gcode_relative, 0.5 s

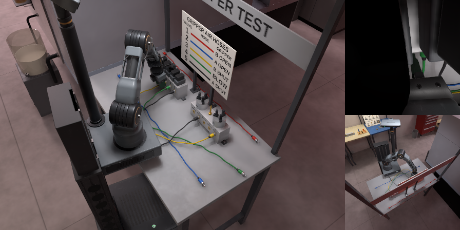R 366 366 57, 18 3 -98, 15 -99 -1, 32. Base. Camera -89 -847 1227, 27 61 -75, 91 -41 0

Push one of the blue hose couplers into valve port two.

G91 G1 X-50.3 Y3.5 Z56.3 A0.4 B0.3 C4.4 S32.5
